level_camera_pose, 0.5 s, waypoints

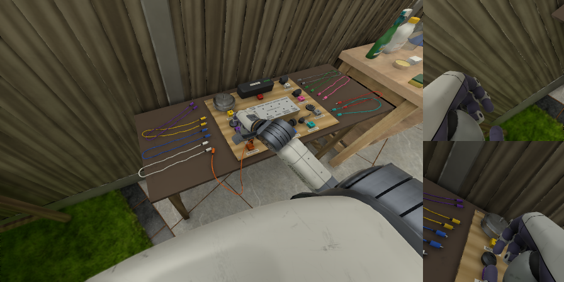R 98 500 410, -19 94 28, -25 -32 92, 7, tips 18 31 106, 18 63 108, 6 43 74, -10 40 66, -21 39 60. L -563 337 66, 0 100 0, 37 0 -93, 10, tips 17 -29 107, 18 -65 108, 6 -43 74, -10 -40 66, -21 -40 59. Base. Head -22 55. Camera 1474, 0 82 57, 100 0 0
R525625352481594528475468592007t500500500i500500500m500500500r500500500l500500500 L359584266500600500537500407010t500500500i500500500m500500500r500500500l500500500 B500500500 E500500

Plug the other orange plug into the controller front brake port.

R499621355517592535431486571007t501500500 Li499500500
